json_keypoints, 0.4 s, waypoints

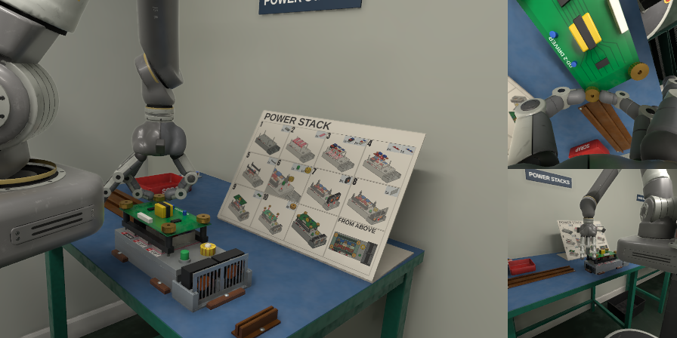R 403 45 102, 0 0 -100, -67 74 0, 21, tips 0 -23 157, 30 120 161, 0 20 159, -30 119 162. Base. Camera -232 -564 391, 84 49 -24, 52 -85 6
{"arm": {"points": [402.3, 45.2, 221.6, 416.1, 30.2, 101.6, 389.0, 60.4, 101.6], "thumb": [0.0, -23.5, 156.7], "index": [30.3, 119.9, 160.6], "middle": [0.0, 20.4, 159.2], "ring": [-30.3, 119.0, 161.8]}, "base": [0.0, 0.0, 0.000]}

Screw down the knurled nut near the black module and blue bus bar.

{"arm": {"points": [401.9, 45.3, 221.8, 404.6, 32.8, 101.8, 399.6, 57.9, 101.8], "thumb": [0.0, -17.5, 154.7], "index": [30.3, 107.2, 169.2], "middle": [0.0, 10.3, 154.7], "ring": [-30.3, 106.7, 170.3]}, "base": [-0.7, 0.0, 0.000]}
